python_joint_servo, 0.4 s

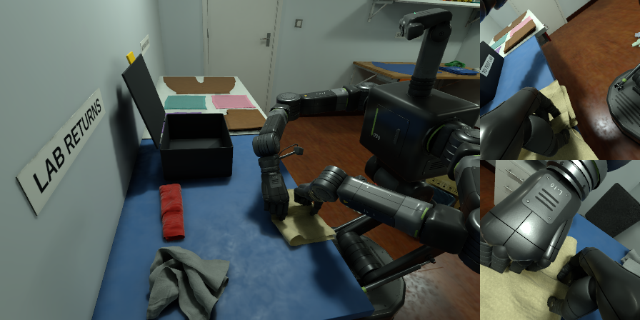R joints 91 7 -91 68 109 -56 -35, 507 116 15, -10 0 -99, 1 100 0, 18, tips 15 24 124, 15 69 125, 6 43 74, -10 41 66, -21 39 59. L joints 93 52 -96 112 110 -54 -39, 399 119 14, -11 1 -99, 0 100 1, 2, tips 16 -35 123, 16 -60 124, 7 -44 69, -10 -41 61, -21 -40 55. Torso joints 189. Base. Camera 772 659 577, -19 -82 -53, -98 19 5
right.servo_j([1.589, 0.124, -1.588, 1.189, 1.898, -0.985, -0.612])
right.gripper.move(0.018)
right.move_thumb(0.015, 0.024, 0.124)
right.move_index(0.015, 0.069, 0.125)
right.move_middle(0.006, 0.043, 0.074)
right.move_ring(-0.010, 0.041, 0.066)
right.move_little(-0.021, 0.039, 0.059)
left.servo_j([1.626, 0.915, -1.682, 1.953, 1.919, -0.939, -0.679])
left.gripper.move(0.002)
left.move_thumb(0.016, -0.035, 0.123)
left.move_index(0.016, -0.060, 0.124)
left.move_middle(0.007, -0.044, 0.069)
left.move_ring(-0.010, -0.041, 0.061)
left.move_little(-0.021, -0.040, 0.055)
torso.move(0.189)
base.move(0.000, 0.000, 0.000)

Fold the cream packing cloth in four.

right.servo_j([1.587, 0.125, -1.590, 1.188, 1.896, -0.986, -0.613])
right.gripper.move(0.000)
right.move_thumb(0.016, 0.039, 0.121)
right.move_index(0.017, 0.056, 0.122)
right.move_middle(0.006, 0.043, 0.071)
right.move_ring(-0.010, 0.041, 0.063)
right.move_little(-0.021, 0.039, 0.057)
left.servo_j([1.623, 0.915, -1.684, 1.953, 1.916, -0.938, -0.680])
left.gripper.move(0.016)
left.move_thumb(0.015, -0.025, 0.124)
left.move_index(0.015, -0.068, 0.125)
left.move_middle(0.006, -0.043, 0.074)
left.move_ring(-0.010, -0.040, 0.065)
left.move_little(-0.022, -0.040, 0.058)
